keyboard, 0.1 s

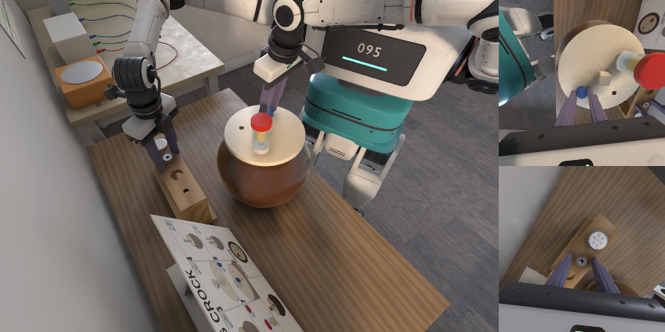R -229 566 461, 0 100 0, 46 0 89, 50. L 43 470 542, -13 98 11, -67 -1 -75, 26. Base. Camera 1441, -1 80 60, 100 1 0

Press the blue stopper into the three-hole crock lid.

R> x40 L> z15
